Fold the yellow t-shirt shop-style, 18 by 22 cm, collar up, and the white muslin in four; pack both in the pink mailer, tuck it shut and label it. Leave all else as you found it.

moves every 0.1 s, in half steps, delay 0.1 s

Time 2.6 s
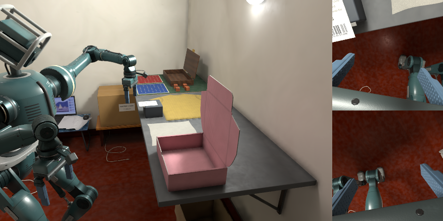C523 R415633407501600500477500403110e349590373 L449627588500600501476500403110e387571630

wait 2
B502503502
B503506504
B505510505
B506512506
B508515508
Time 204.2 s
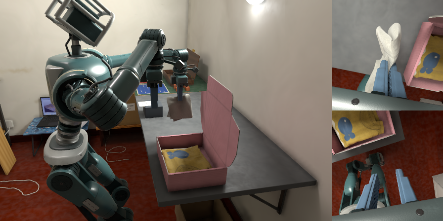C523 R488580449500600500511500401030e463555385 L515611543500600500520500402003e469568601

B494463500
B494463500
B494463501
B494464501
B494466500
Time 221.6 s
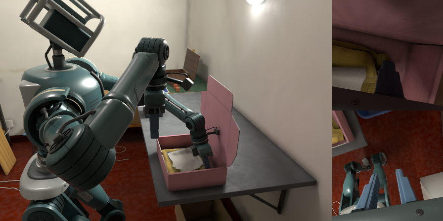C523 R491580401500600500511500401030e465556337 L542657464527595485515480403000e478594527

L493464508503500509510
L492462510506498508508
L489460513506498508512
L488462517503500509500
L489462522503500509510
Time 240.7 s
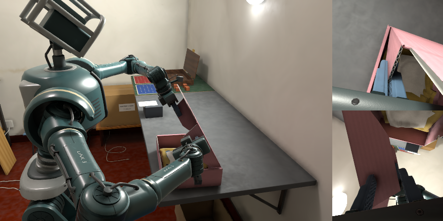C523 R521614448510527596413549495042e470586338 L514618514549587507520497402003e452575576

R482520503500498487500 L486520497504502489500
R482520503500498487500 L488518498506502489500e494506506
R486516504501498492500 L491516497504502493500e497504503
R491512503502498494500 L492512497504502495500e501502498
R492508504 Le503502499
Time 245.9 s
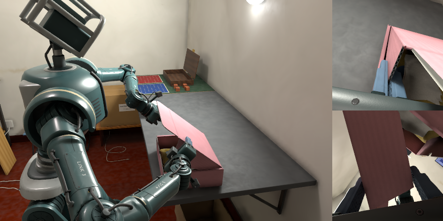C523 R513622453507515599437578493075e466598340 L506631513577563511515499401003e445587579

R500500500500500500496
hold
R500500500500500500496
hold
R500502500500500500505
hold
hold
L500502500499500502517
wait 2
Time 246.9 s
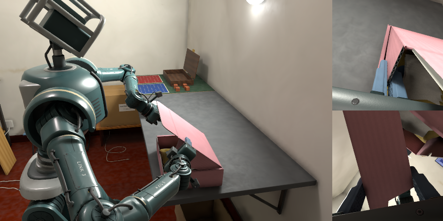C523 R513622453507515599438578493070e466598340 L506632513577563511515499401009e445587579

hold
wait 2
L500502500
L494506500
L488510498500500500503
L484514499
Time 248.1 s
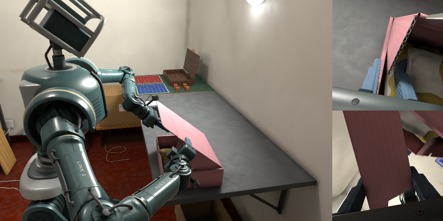C523 R513622453507515599438578493070e466598339 L502636514576564511515499401024e443590580

L499504542504504501500
L499504548503506503500
L501502549503506503500
L504498546505508504505
L508496539507512504500
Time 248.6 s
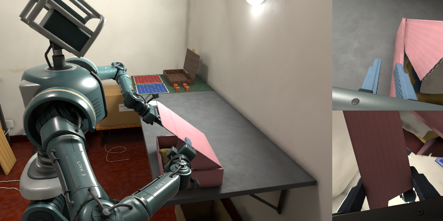C523 R513622453507515599438578493070e466598339 L501637525576565510511501401024e431585587

L511490535508516507503
L514484534509518509500
L518478529511520510500
L518474521513522511500
L522466511513524511507
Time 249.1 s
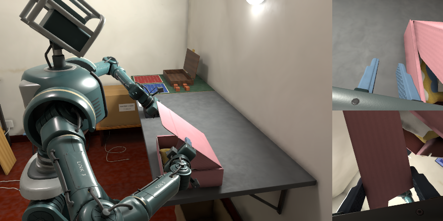C523 R513622453507515599438578493070e466598339 L504633534572570504495510401031e421579591

L524454504511524510500
Re500500500 L527442496513524511504e516464495
L528430492515524511500e528460492
L527420488515524511504e531456489
L526418485513526511500
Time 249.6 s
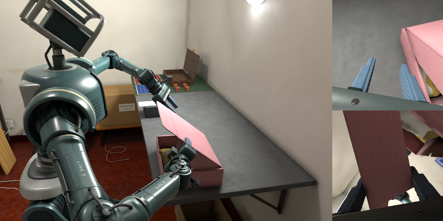C523 R513622453507515599438578493070e466598340 L511619535564577497471520406042e423570590

L521424482515526511504
L515432480515526511500
L506444475515526513504
L496454467513526513500
L487462456513526511505
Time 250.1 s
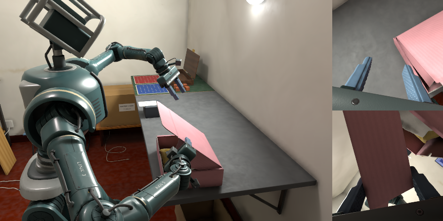C523 R513622453507515599438578493070e466598339 L515599530553584493446527420054e433559585

L475466448515526511500
L468466439515526511505
L464468431515526513500e537456464
L466474425515526513505e541456459
L468478424513524511500e543462453
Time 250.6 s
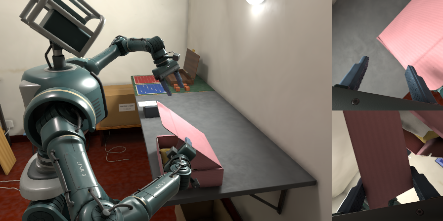C523 R513622453507515599438578493070e466598340 L508589514541591493425529441064e442550578

L474484426511522510505e544468449
L484490429511520510500e546472446
L493494432509520509500e544476445
L501498435508518507500
L506502439508516507503
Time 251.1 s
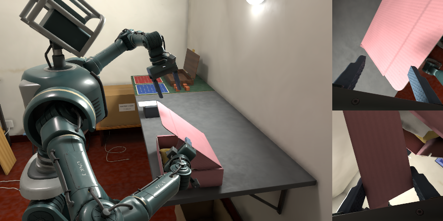C523 R513622453507515599438578493070e466598340 L503585494530595496412527462074e455541564

L506506437508516507500
L507508435508514507500
L509512435506514506500
L509514435506514506503e528496434
L509516434507512504500
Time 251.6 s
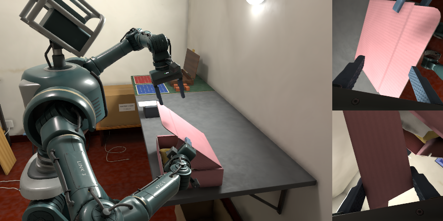C523 R513622453507515599438578493070e466598340 L505587476523597500405523477077e466539546

L512520432505510504500
L512526432503510503500
L509522448503508503500
L504512474
hold
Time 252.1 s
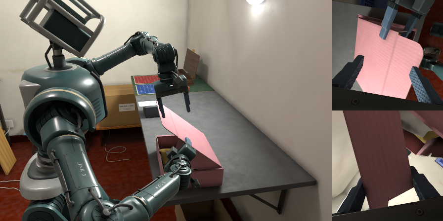C523 R513622453507515599438578493070e466598340 L508592459519598503403519488080e473541528

hold
hold
hold
L503512503
L507524504501500498500
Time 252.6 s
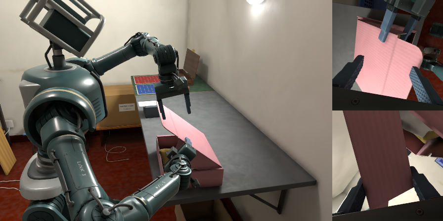C523 R513622453507515599438578493070e466598340 L508593458519598503403519488080e473541527

L501524503
L491518501e499500504
L487518500e499498504
L488520498
L488522498
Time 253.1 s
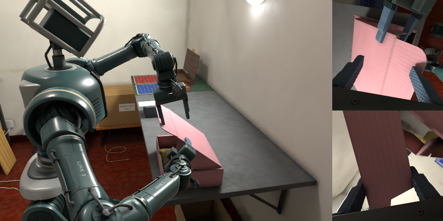C523 R512622453507515599438578493070e466598340 L507598458520598503403520488080e474542528

L488524498500500500503
L490526499500500500503
L490528499
L494528500
L496528501
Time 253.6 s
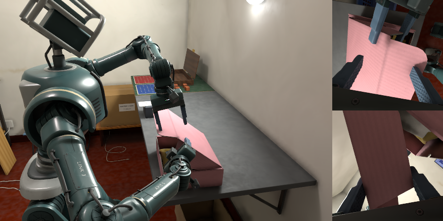C523 R512623453507515599439579493070e466598340 L505604458520598503403520487082e475544529

L497530501
L500530500
L502526501
L504524501500500500497
L504524501
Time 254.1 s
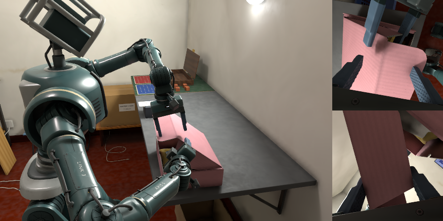C523 R512623453507515599439579493070e466598340 L505610458520598503403520487082e476548529

L506524502
L508522503
L508522503500502500496
L506520502
L506516502
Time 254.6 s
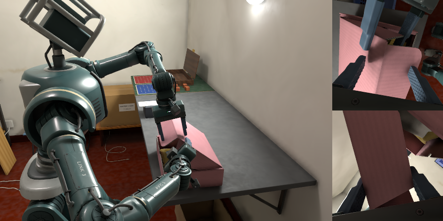C523 R513622453507515599438578493070e466598340 L506615458519598502403519488075e477550529

L506514500e500498494
L506512500e499496496
Le501500498
R500498500 L502504501501500498497
hold
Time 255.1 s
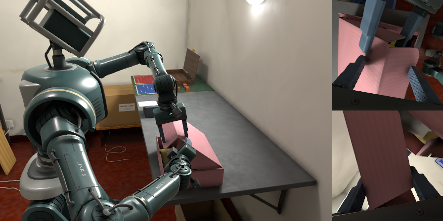C523 R513622453507515599438578493070e466598340 L507617458519598502403519488075e477551528

hold
L502504501
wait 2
L504504501500500500495
L506502502500500500491
L508502501
L504504499500500500490
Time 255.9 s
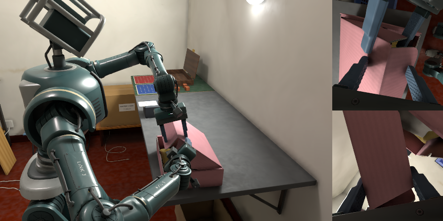C523 R513622453507515599438578493070e466598340 L508617459519598502403520488065e477551528

L506502500
L502504501502500501495
L504502501
L504502501500500500493
L506502500
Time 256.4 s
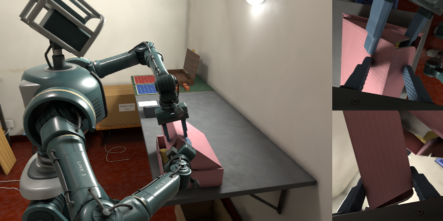C523 R512622453507515599438578493070e466598340 L509617459520598503403520487052e477551528

L504504501
L504504501
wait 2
R498502499501500498500 L502506501500500500495
R496506499499500496500 L500510500501500496500
R494510498501500492500 L496516501502500494500
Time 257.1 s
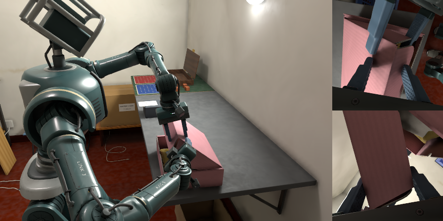C523 R513622453507515599438578493070e466598340 L510617459521598502403521487048e477551528

R492514499501500490500 L492518499501502490500
R492516499501500490500 L492520499501500490500
R490516499499500489500 L492520499501500490500
R492514499499500489500 L494520500501500490496
R492514499501498490500 L494518500501500490490
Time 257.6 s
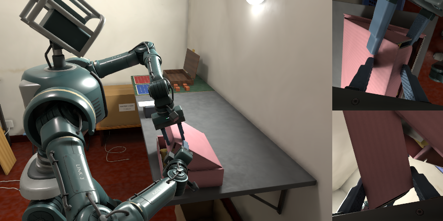C523 R511626453510513599445584494070e463601339 L508620458529596503405529488047e477551528

R494512500501498492500e489518503 L494516500503500492500
R498506499e491514501 L494512500501500496507
hold
hold
R500500500 L504504501500500500497
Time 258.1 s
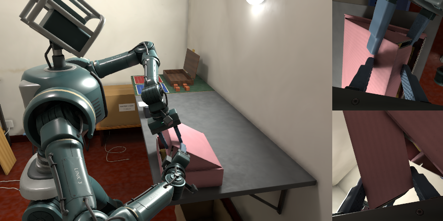C523 R510629453510512599450587495070e461605340 L506623458535593504407536488047e477550527

hold
hold
R500500500500500500500 L500500500
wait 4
R502498501500500500510
R502496501500500500518
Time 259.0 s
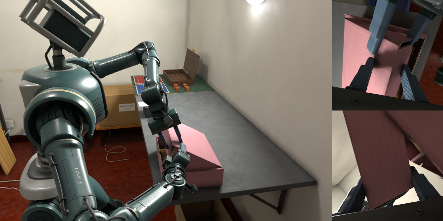C523 R510629453510512599450587495070e461605340 L506623458535593504407536488046e477550527

R504496499e497506501
R503496499e494508500
R501496492e492502497
R499496485e487498494
R498498474e478498489
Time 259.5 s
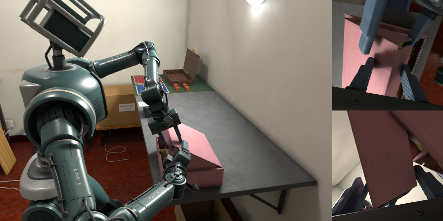C523 R510627452510512599450587495088e460605340 L506623458535593504407536488046e477550527

R497496463e473494485
R496494456e472490484
R495494458e470488484
R497494463e477488486
R499496472e484490491
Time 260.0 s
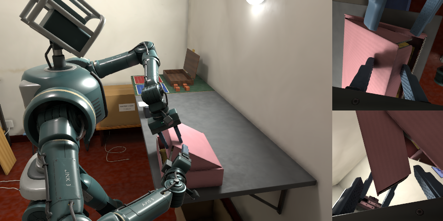C523 R509626442510512599450587494088e453603336 L506623458535593504407536488046e477550527

R501498485
hold
R500500500
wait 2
L498504499501500498500
L496508499499500496500
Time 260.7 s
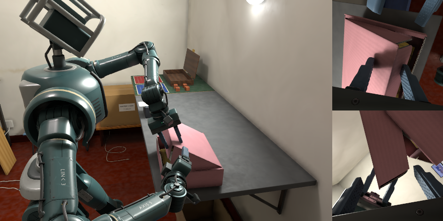C523 R509625439510512599451587494088e451602334 L506623458535593504407536488046e477550527

L494514498501500492500
L492518499501500490500
L492522499502500488500
L492524499502500488500
L494524500502500488500
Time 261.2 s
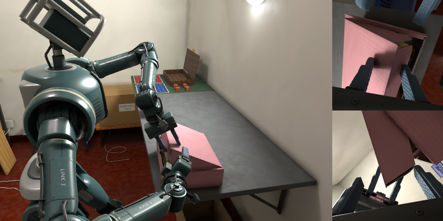C523 R509625439510512599450587494088e451602334 L505627458543590505411544488046e478551525

L494522500502500488500
L494522500502502488500
L496522501502502488500
L496520499502500488500
L496520499501500490500
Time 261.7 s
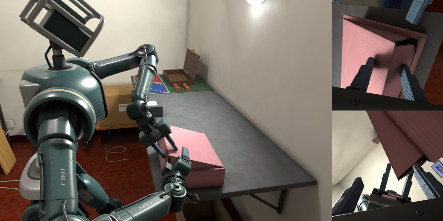C523 R509625439510512599451587494088e451602334 L503632458554584507417554489046e479553521

L496524499500500494500
L494526498501502498500e503508486
hold
L494524500500502506506
hold
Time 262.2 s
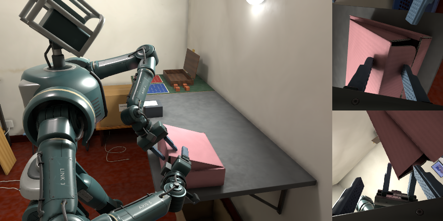C523 R509625439510512599451587494088e451602334 L503633458562578508423563489049e479553517

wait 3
L496520499
L496516499
L496512499
L498510499499502508492
L498510499
L500510500501500504490
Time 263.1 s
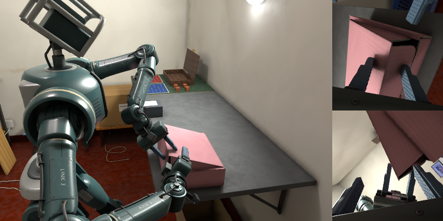C523 R509625439510512599451587494088e451602334 L503633458561579507422562490047e479552518

L500510500501500504490
L504512501
L506512502
hold
L506512500499500502492
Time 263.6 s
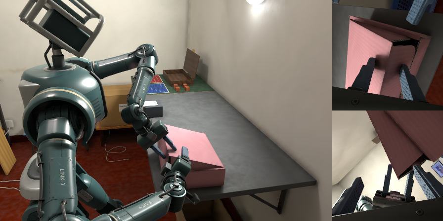C523 R509625439510512599451587494088e451602334 L503632458561579508422561490042e479552518

hold
hold
hold
hold
hold
hold
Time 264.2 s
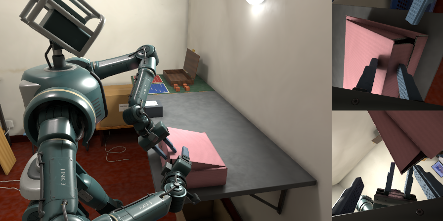C523 R509625439510512599450587494088e451602334 L503634458560580507421561489034e479553518

R500500500 L496504499500500500505
L494510500499500502513
L490516499499500504500
L488520498500500506509
L486524497499500508500
L488524498499500510500
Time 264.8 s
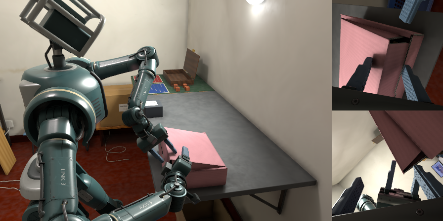C523 R509625439510512599450587494088e451601334 L501637457558581507420558489056e479555517

L490522499499500510500
L492520499499500510500
L496520501499500508500
L496520501497500508500
L498518499498500506500
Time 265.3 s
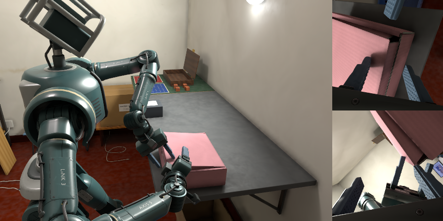C523 R509625439510512599450587494088e451602334 L499642457551586506415552489056e480559518

L498518499500500506500
L500516500
L500514500499500502500
L500512500
L500510500499500502500
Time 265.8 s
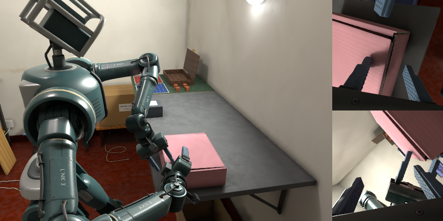C523 R509625439510512599450587494088e451602334 L498647457548588506413548488056e481562518

hold
hold
hold
L500504500
L500506500
L500506500
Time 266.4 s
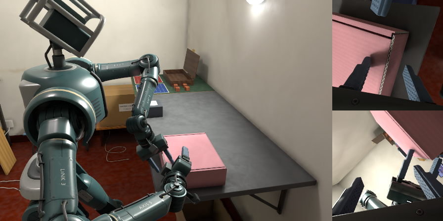C523 R509625439510512599450587494088e451602334 L498648457547588506413548488056e481562518

L500506500
hold
hold
hold
L500494500
L498486499
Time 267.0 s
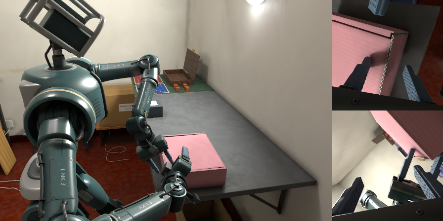C523 R509625439510512599450587494088e451602334 L498649457547588506413547488056e481563518

L499476502
L501468503500500500497e496474507
L502458507e493466515
L500454513500500500496e491466520
L500454519
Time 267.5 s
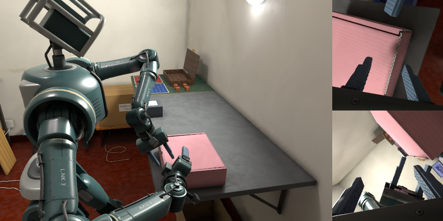C523 R509625439510512599450587494088e451602334 L498640458547588505413547488050e480558520

L503458524501498498497
L508464534501496496500
L509468543502494494497
L512470552503492492500
L513476555503490492500
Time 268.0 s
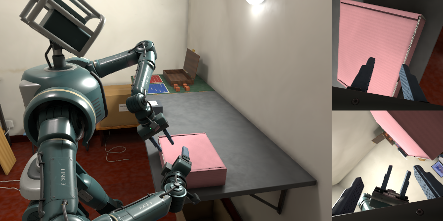C523 R509625439510512599450587494088e451602334 L500629467550586508415550486044e477550529

L509486537
hold
L500500500
hold
hold
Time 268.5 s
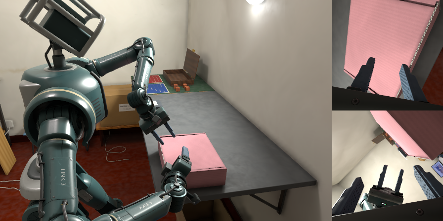C523 R509625439510512599450587494088e451602334 L501627474552585510417553483044e474547535

B497504500
B492511500
B487518499
B483524499
B480529499
